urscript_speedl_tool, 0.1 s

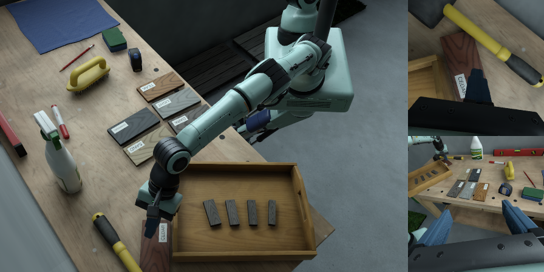R 117 650 1103, -45 48 -76, -87 -3 50, 94. L -47 860 327, -19 88 -43, -92 0 40, 0. Camera 911, 8 81 59, 100 -10 0

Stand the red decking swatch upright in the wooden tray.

speedl(in_tool([0.000, 0.000, 0.000, 0.00, 0.00, 0.00]), a=5) # right
rq_move(0) # right
speedl(in_tool([-0.030, 0.001, 0.039, 0.00, 0.00, 0.00]), a=5) # left
rq_move(255) # left
